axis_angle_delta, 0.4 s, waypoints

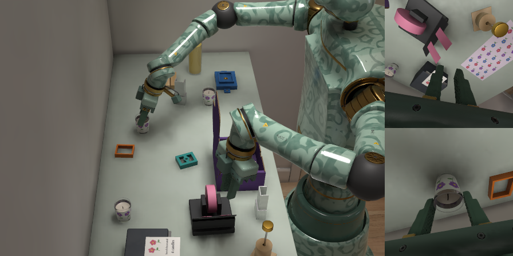R 656 -158 62, 34 -3 -94, 12 99 2, 48. L 426 340 226, 17 7 -98, -42 91 0, 20. Base. Camera 571 1191 1170, -5 -76 -65, -100 6 0

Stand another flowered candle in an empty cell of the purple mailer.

right position: 0.1 -0.2 0.6; rotation: -0.09 0.13 -0.99 0.3; gripper: 4.2
left position: 1.2 -0.4 0.3; rotation: -0.02 -0.14 -0.99 1.5
base: 0.0 0.0 0.0
